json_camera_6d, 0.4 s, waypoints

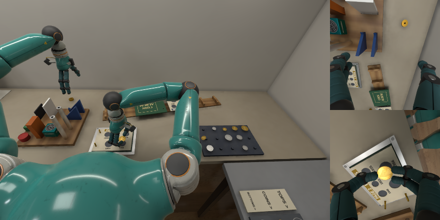R -204 139 710, -6 73 68, -37 62 -69, 26, tips 0 -23 130, 12 20 131, -12 20 130. L -486 -144 786, -6 73 68, -6 -68 73, 126, tips 0 83 140, 12 -82 142, -12 -82 142. Base. Camera 651, 6 -73 -68
{"right": {"position": [-0.204, 0.139, 0.710], "rotation": [0.926, 0.294, -0.238, -0.374, 0.617, -0.692], "gripper": 0.026, "thumb": [0.000, -0.023, 0.130], "index": [0.012, 0.020, 0.131], "middle": [-0.012, 0.020, 0.130]}, "left": {"position": [-0.486, -0.144, 0.786], "rotation": [-0.996, -0.002, -0.085, -0.061, -0.684, 0.727], "gripper": 0.126, "thumb": [0.000, 0.083, 0.140], "index": [0.012, -0.082, 0.142], "middle": [-0.012, -0.082, 0.142]}, "base": [0.000, 0.000, 0.000]}

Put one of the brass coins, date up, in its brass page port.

{"right": {"position": [-0.211, 0.151, 0.719], "rotation": [0.929, 0.292, -0.227, -0.364, 0.614, -0.701], "gripper": 0.011, "thumb": [0.000, -0.017, 0.127], "index": [0.012, 0.016, 0.129], "middle": [-0.012, 0.017, 0.129]}, "left": {"position": [-0.486, -0.144, 0.786], "rotation": [-0.996, -0.002, -0.085, -0.061, -0.684, 0.727], "gripper": 0.126, "thumb": [0.000, 0.083, 0.140], "index": [0.012, -0.082, 0.142], "middle": [-0.012, -0.081, 0.142]}, "base": [0.000, 0.000, 0.000]}
